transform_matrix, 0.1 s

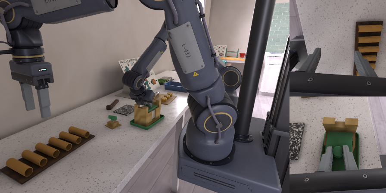R 404 -96 99, 3 -70 -71, -100 -4 0, 21. L 451 441 252, 0 1 -100, 99 -12 0, 68. Base. Camera 5 703 432, 44 -84 -31, -88 -47 1
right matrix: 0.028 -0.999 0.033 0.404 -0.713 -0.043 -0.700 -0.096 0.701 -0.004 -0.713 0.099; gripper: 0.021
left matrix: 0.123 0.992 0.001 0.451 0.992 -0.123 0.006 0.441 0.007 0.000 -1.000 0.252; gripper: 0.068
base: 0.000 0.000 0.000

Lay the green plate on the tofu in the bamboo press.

right matrix: 0.029 -0.999 0.032 0.404 -0.712 -0.043 -0.701 -0.095 0.702 -0.003 -0.712 0.093; gripper: 0.042
left matrix: 0.123 0.992 0.001 0.451 0.992 -0.123 0.007 0.441 0.007 0.000 -1.000 0.252
